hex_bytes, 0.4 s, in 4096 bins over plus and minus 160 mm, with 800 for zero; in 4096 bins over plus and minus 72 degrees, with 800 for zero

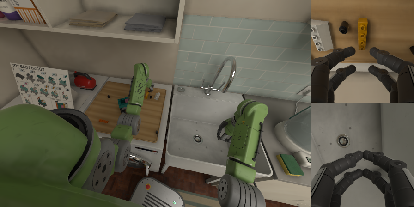R 389 617 266, 0 100 0, -31 0 -95, 0, tips 18 -5 146, 18 8 146, -18 7 146, -18 -6 146. L -55 616 651, 8 92 38, -98 0 19, 23, tips 18 20 146, 18 -20 147, -18 -19 147, -18 20 146. Base. Camera 683, 1 77 63, 100 -1 0

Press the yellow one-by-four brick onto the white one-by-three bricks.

800800800800800800FFF8008008008008008008008008008008008008937FE94E800800800D14800800800800800800800800800800800800800800800
